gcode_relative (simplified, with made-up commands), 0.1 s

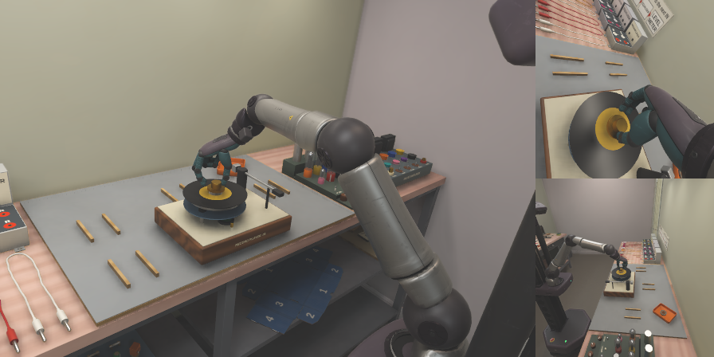R 678 70 176, 0 0 -100, 71 71 0, 37, tips 7 17 124, 23 69 126, 6 69 125, -10 40 66, -22 39 60. Base. Camera -117 644 637, 65 -64 -41, -66 -74 11

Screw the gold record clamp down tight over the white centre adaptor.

G91 G1 X-4.4 Y-13.8 Z0.2 A0.0 B0.0 C0.0 S29.3
M100 (thumb) 1.2 0.8 -0.5
M100 (base) -0.1 0.2 0.1
